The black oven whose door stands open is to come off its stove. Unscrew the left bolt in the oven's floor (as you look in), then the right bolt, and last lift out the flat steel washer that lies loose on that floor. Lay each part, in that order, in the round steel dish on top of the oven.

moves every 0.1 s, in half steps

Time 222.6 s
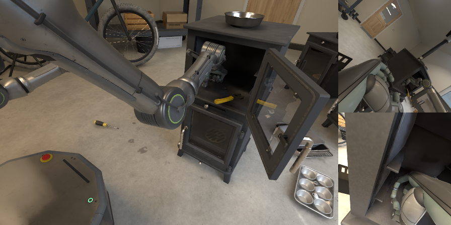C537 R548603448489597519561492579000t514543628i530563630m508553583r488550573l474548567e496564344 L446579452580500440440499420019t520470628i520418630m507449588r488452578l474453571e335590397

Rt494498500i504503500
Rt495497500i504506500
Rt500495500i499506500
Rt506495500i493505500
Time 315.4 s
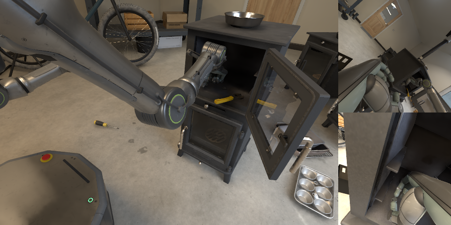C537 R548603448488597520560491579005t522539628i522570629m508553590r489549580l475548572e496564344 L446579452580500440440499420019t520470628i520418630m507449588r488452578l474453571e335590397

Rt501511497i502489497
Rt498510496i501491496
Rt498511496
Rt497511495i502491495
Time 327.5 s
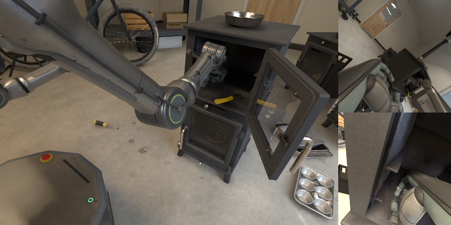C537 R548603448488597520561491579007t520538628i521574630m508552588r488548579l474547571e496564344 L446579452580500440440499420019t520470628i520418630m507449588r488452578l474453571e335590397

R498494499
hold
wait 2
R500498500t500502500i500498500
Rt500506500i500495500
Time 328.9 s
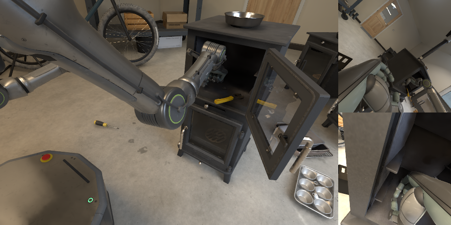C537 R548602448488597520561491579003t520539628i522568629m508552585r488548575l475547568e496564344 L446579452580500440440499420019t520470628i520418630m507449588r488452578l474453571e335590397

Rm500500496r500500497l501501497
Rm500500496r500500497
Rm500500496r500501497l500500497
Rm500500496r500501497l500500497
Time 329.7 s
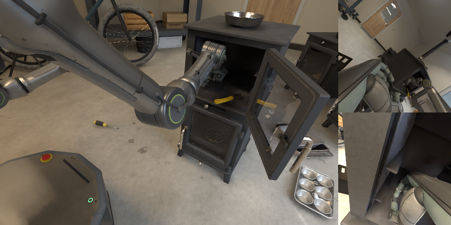C537 R548602448488597520561491579004t520539628i522568629m508553576r488549568l474549561e496564344 L446579452580500440440499420019t520470628i520418630m507449588r488452578l474453571e335590397

Rm500501499r500502499l500501499
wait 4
Rt501503498i501497498m500500501r500500501l500500501
Rt500497500i500504500m500500503r500499502l500499502
Ri500505500r500499503l500499503
Rm500500503r500499503
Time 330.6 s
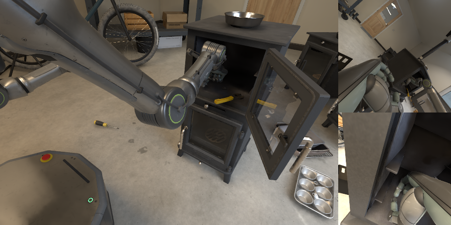C537 R548602448488597520561491579008t520537628i522572629m508554578r489549570l474549563e496564344 L446579452580500440440499420019t520470628i520418630m507449588r488452578l474453571e335590397

Rt501498500i499502500m500500503r500500503l501500502
hold
Rt501500500i499499500m500500502r500500502l501500501
Rt501503499i501496499l500500501
Rt500508498i501491498m500500501
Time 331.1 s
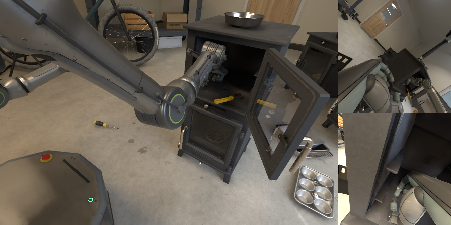C537 R548602448488597520561491579009t522536628i522572629m508554581r489549573l474549565e496564344 L446579452580500440440499420019t520470628i520418630m507449588r488452578l474453571e335590397

Rt501511497i502489497m500500501r500500501
Rt498509498i501491497l500500501
R498498499498500499500m500500501
Rt498508497i502492496
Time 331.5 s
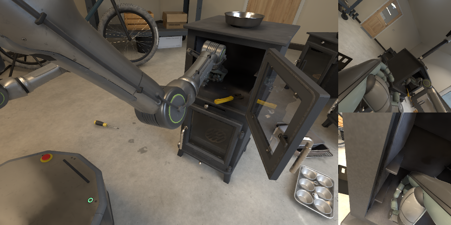C537 R548602448488597520561491579002t520540628i522568629m508554582r489549574l474549566e496564344 L446579452580500440440499420019t520470628i520418630m507449588r488452578l474453571e335590397

Rt498508496i503492496m500500501
Rt497509496i503492496r500500501
Rt497509497i503491496
Rt497509497
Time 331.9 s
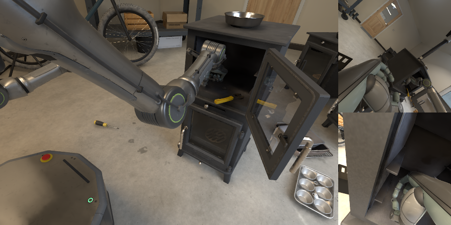C537 R548602448489598519561492579000t517542628i526566629m508554582r489549574l474549566e496564344 L446579452580500440440499420019t520470628i520418630m507449588r488452578l474453571e335590397

Rt498510497i501491496
hold
Rt495500500i502500500
Rt494498500i503503500
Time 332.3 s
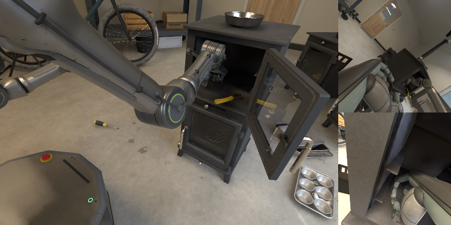C537 R548602448489598519561492579000t513543628i531564629m508554582r489549574l474549566e496564344 L446579452580500440440499420019t520470628i520418630m507449588r488452578l474453571e335590397

R500500500t494497500i503504500
Rt499495501i500505500m500500501
Rt506494501i495506500
Rt511494501i490505500
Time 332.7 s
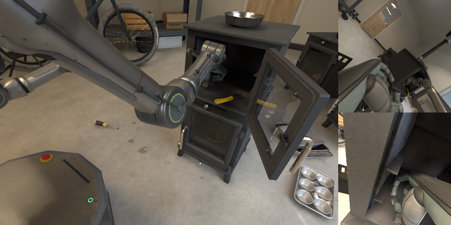C537 R548602448489598519561492579005t511539628i531570629m508554583r489549574l474549566e496564344 L446579452580500440440499420019t520470628i520418630m507449588r488452578l474453571e335590397

Rt511496500i490503500
Rt507501500i494499500l501499501
Rt503506499i499493499
Rt501510497i501489497
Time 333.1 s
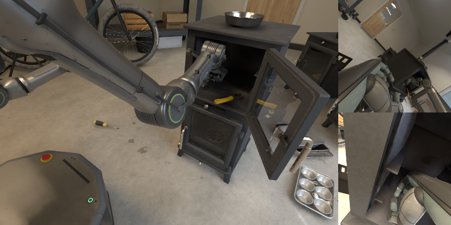C537 R548602448489598519561492579006t522538628i522570629m508554583r489549575l475548567e496564344 L446579452580500440440499420019t520470628i520418630m507449588r488452578l474453571e335590397

Rt499510497i502490497
Rt498509497
hold
Rt498510496i502491496
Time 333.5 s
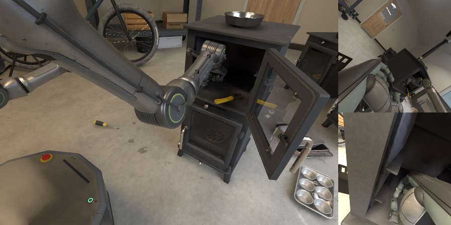C537 R548602448489598519561492579004t520539629i523568630m508554583r489549575l475548567e496564344 L446579452580500440440499420019t520470628i520418630m507449588r488452578l474453571e335590397

Rt498510496i503491495
Rt497511496
Rt497511496i502490495
Rt498510497
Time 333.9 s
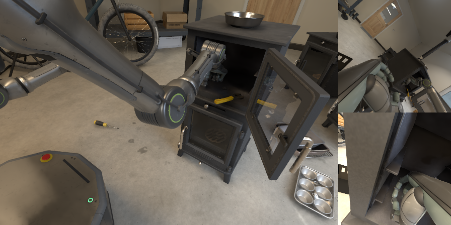C537 R548602448488598519561492579000t515543628i527566629m508554583r489549575l475548567e496564344 L446579452580500440440499420019t520470628i520418630m507449588r488452578l474453571e335590397

R501500498i500491496
Rt496501501i503499500
Rt495499500i504501500
Rt494497500i503504500
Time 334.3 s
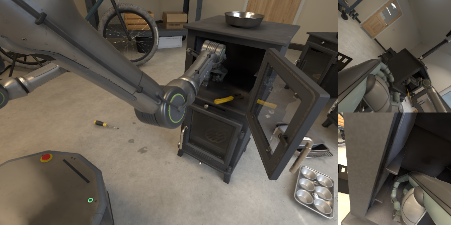C537 R548602448489598519561492579000t512543628i531564629m508554583r489549575l475548567e496564344 L446579452580500440440499420019t520470628i520418630m507449588r488452578l474453571e335590397

Rt497495500i502505500
Rt503494501i497505500
Rt509494501i492505500
Rt512496501i489504500
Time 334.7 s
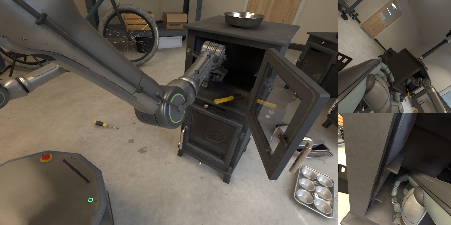C537 R548603448489598519561492579007t513538628i529571629m508554583r489549575l475548567e496564344 L446579452580500440440499420019t520470628i520418630m507449588r488452578l474453571e335590397

Rt509499500i492501500
Rt504503499i497495499
Rt501509497i500490497
Rt501511497i502489497
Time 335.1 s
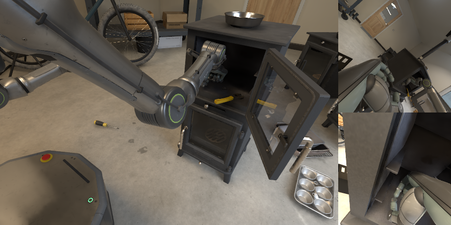C537 R548602448489598519561492579005t522539628i522569628m508554583r489549575l475548567e496564344 L446579452580500440440499420019t520470628i520418630m507449588r488452578l474453571e335590397

Rt499509498i502491497
Rt498509497
Rt497509496
Rt497510495i502491495
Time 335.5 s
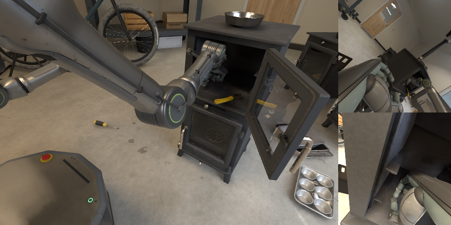C537 R548602448489598519561492579004t520539629i523568630m508554583r489549575l475548567e496564344 L446579452580500440440499420019t520470628i520418630m507449588r488452578l474453571e335590397

Ri503491495
Rt497511496
Rt497512496i502490495
hold
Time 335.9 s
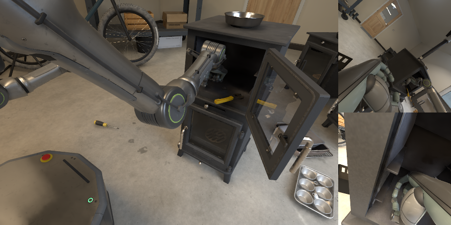C537 R548602448488598519561492579002t515541629i527566629m508554583r489549575l475548567e496564344 L446579452580500440440499420019t520470628i520418630m507449588r488452578l474453571e335590397

Ri500491496
Rt496501500i503500500
Rt495499500i504503500
Rt495498499i503505500
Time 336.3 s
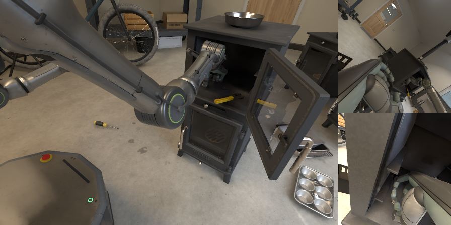C537 R548602448488598519561492579000t510542629i532565629m508554583r489549575l475548567e496564344 L446579452580500440440499420019t520470628i520418630m507449588r488452578l474453571e335590397

Rt501496499i500506500
Rt507496500i493505500
Rt512496500i490505500
Rt510498500i490502500
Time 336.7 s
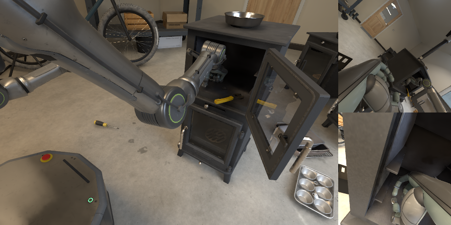C537 R548602448489598519561492579008t516537628i527572629m508554583r489549575l475548567e496564344 L446579452580500440440499420019t520470628i520418630m507449588r488452578l474453571e335590397

Rt506501499i495498499
Rt502506498i499492498
Rt501510497i502489497
Rt499509498i502490497
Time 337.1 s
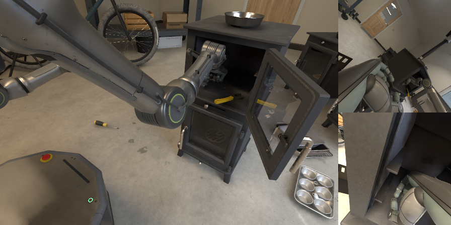C537 R548602448489598519561492579003t522540627i522568628m508554583r489549575l475548567e496564344 L446579452580500440440499420019t520470628i520418630m507449588r488452578l474453571e335590397

hold
Rt498508498
Rt498508497i502492496
Rt498508497i503492496
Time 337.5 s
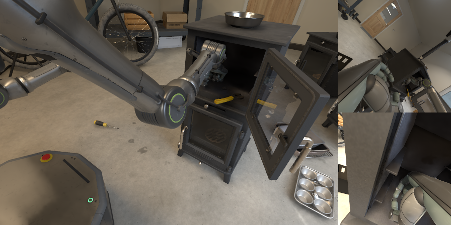C537 R548602448489598519561492579001t519541628i523567629m508554583r489549575l475548567e496564344 L446579452580500440440499420019t520470628i520418630m507449588r488452578l474453571e335590397

Rt497509497
Rt497509497i502491496
Rt498510497
Rt499510497i500491496
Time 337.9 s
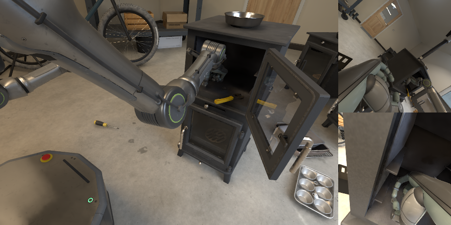C537 R548602448489598519561492579000t515543628i529565629m508554583r489549575l475548567e496564344 L446579452580500440440499420019t520470628i520418630m507449588r488452578l474453571e335590397

Rt495501500i502499500
Rt494498500i503502500
Rt494497500i503504500
Rt498495500i501505500
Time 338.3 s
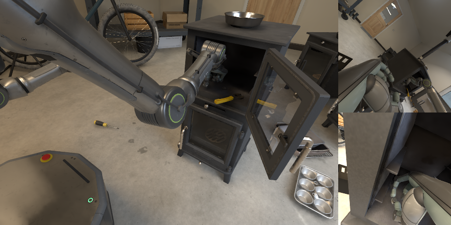C537 R548602448489598519561492579000t510543627i533566629m508554583r489549575l475548567e496564344 L446579452580500440440499420019t520470628i520418630m507449588r488452578l474453571e335590397

Rt504494501i496506500
Rt510494501i491505500
Rt512496501i490504500
Rt507500500i493500500
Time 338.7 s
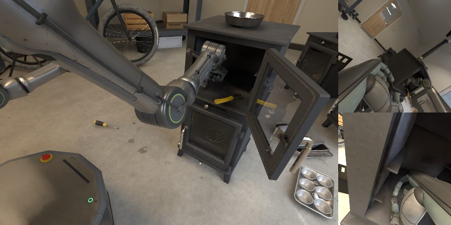C537 R548603448489598519561492579009t519536628i525573629m508554583r489549575l475548567e496564344 L446579452580500440440499420019t520470628i520418630m507449588r488452578l474453571e335590397

Rt503505499i497494499
Rt501510497i501490497
Rt501510497i502489497
Rt499509497
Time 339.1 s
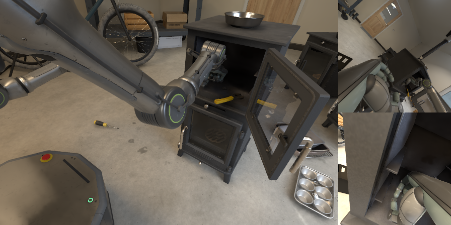C537 R548602448489598519561492579004t522539628i522569629m508554583r489549575l475548567e496564344 L446579452580500440440499420019t520470628i520418630m507449588r488452578l474453571e335590397

Rt498509497i502491496
Rt497510496
Rt497510496i503491495
Rt497511496
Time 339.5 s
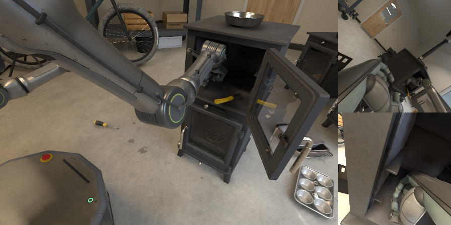C537 R548602448489598519561492579003t518540629i524568630m508554583r489549575l475548567e496564344 L446579452580500440440499420019t520470628i520418630m507449588r488452578l474453571e335590397

Rt498511496i503490496
Rt498512496
Ri500491496
Ri498492496
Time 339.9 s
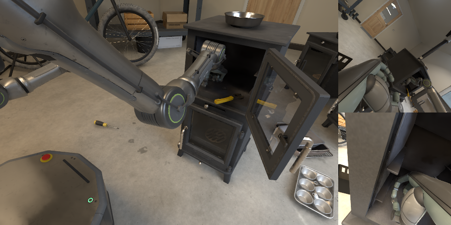C537 R548602448488598519561492579000t514541629i530564629m508554583r489549575l475548567e496564344 L446579452580500440440499420019t520470628i520418630m507449588r488452578l474453571e335590397

Rt495501500i503501500
Rt495498499i504504500
Rt496497499i503505500
Rt502495499i498506500
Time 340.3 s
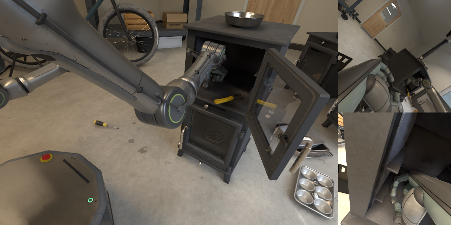C537 R548603448488598519561492579002t509540628i533567629m508554583r489549575l475548567e496564344 L446579452580500440440499420019t520470628i520418630m507449588r488452578l474453571e335590397

Rt508496500i492506500
Rt512497500i490505500
Rt510499500i492501500
Rt505502499i496496499
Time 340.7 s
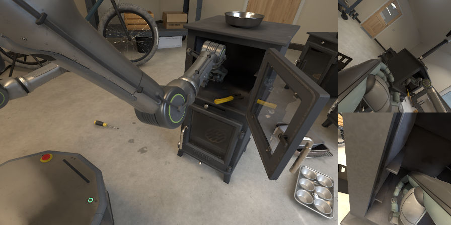C537 R548602448489598519561492579009t520536628i523573629m508554583r489549575l475548567e496564344 L446579452580500440440499420019t520470628i520418630m507449588r488452578l474453571e335590397

Rt502508498i500491498
Rt501511498i502489497
Rt499509498
Rt498509497
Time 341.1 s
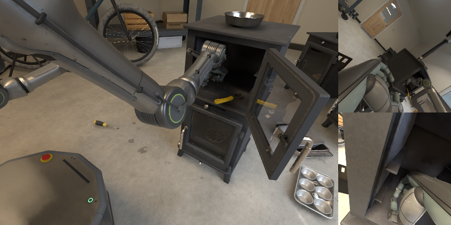C537 R548602448489598519561492579004t522539629i523568629m508554583r489549575l475548567e496564344 L446579452580500440440499420019t520470628i520418630m507449588r488452578l474453571e335590397

Rt498509496i502492496
Rt498509496
Rt497508497i502492496
Rt497509497i502491496
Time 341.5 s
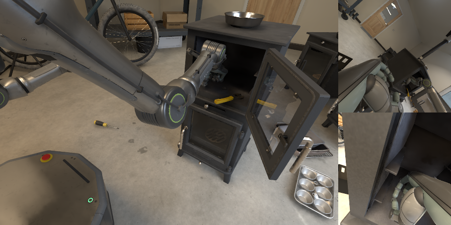C537 R548602448489598519561492579001t519542628i525567629m508554583r489549575l475548567e496564344 L446579452580500440440499420019t520470628i520418630m507449588r488452578l474453571e335590397

Rt497509497
Rt498510497i501491496
hold
Rt495501500i503500500
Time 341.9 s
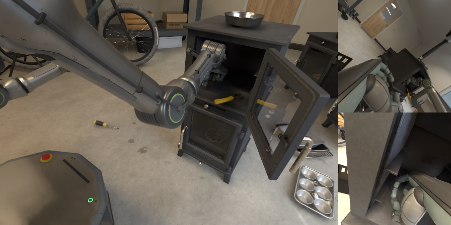C537 R548602448489598519561492579000t514543628i531564629m508554583r489549575l475548567e496564344 L446579452580500440440499420019t520470628i520418630m507449588r488452578l474453571e335590397

Rt494498500i503504500
Rt494497500i503505500
Rt499494500i500505500
Rt505494501i494505500
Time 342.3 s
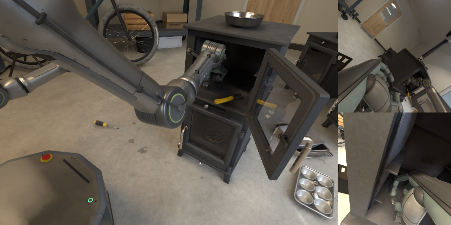C537 R548602448489598519561492579001t509542627i533568629m508554583r489549575l475548567e496564344 L446579452580500440440499420019t520470628i520418630m507449588r488452578l474453571e335590397

Rt510494501i490505500
Rt511497500i490503500
Rt507501500i494499500
Rt503506499i499493499
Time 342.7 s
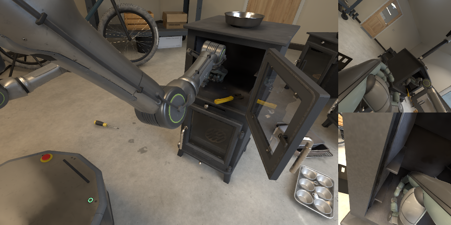C537 R548602448489598519561492579009t521536628i522573629m508554583r489549575l475548567e496564344 L446579452580500440440499420019t520470628i520418630m507449588r488452578l474453571e335590397

Rt501510498i501489497
Rt499509497i502490496
hold
Rt498509497i502491496
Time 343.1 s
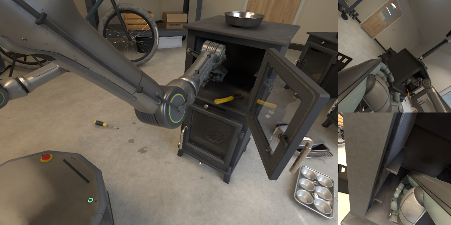C537 R548602448489598519561492579004t521539628i522569629m508554583r489549575l475548567e496564344 L446579452580500440440499420019t520470628i520418630m507449588r488452578l474453571e335590397

Ri502491496
Rt497510496i503491495
Rt497511496i503490495
Rt497511496
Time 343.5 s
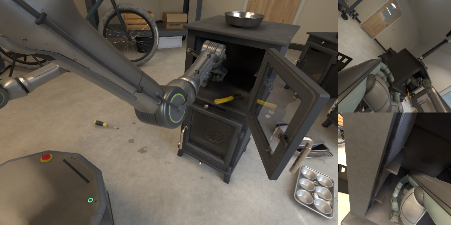C537 R548602448488598519561492579003t517540629i526568630m508554583r489549575l475548567e496564344 L446579452580500440440499420019t520470628i520418630m507449588r488452578l474453571e335590397

Rt498512496i501490495
hold
Rt496503500i502498500
Rt496500500i502501500
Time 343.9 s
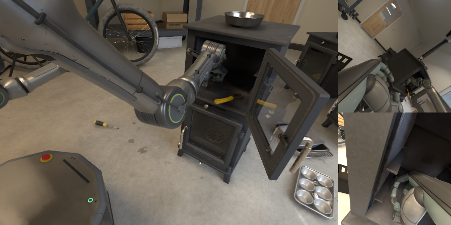C537 R548602448488598519561492579000t512542629i531565629m508554583r489549575l475548567e496564344 L446579452580500440440499420019t520470628i520418630m507449588r488452578l474453571e335590397

Rt495498500i503504500
Rt498497500i502504500
Rt504496500i497505500
Rt510496500i492505500
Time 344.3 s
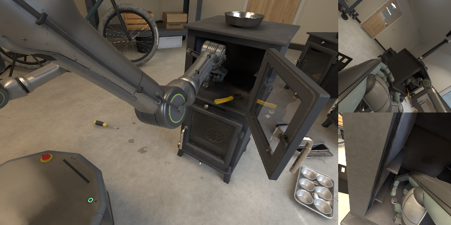C537 R548602448489598519561492579004t510539629i532569629m508554583r489549575l475548567e496564344 L446579452580500440440499420019t520470628i520418630m507449588r488452578l474453571e335590397

Rt512497500i489504500
Rt509499499i493501499
Rt504503499i497495499
Rt501508497i500491497
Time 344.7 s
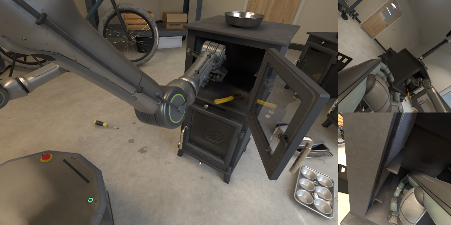C537 R548602448489598519561492579007t522537628i522571628m508554583r489549575l475548567e496564344 L446579452580500440440499420019t520470628i520418630m507449588r488452578l474453571e335590397

Rt500511497i501489497
Rt499509497
Rt498509497i502491497
hold
